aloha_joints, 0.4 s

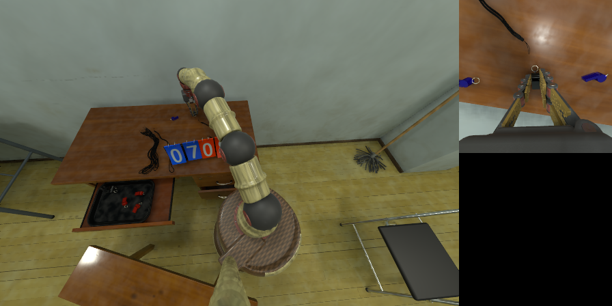R joints 12 57 11 49 0 63 8, 818 -163 137, 0 0 -100, 34 94 0, 20. Torso joints 117. Base. Camera 34 147 938, 39 -32 -86, -63 -78 0
[0.206, 0.986, 0.188, 0.853, 0.001, 1.107, 0.144, 0.15, 0.117, 0.000, 0.000, 0.000]

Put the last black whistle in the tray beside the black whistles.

[0.205, 0.980, 0.185, 0.855, 0.002, 1.116, 0.139, 0.11, 0.117, 0.000, 0.000, 0.000]
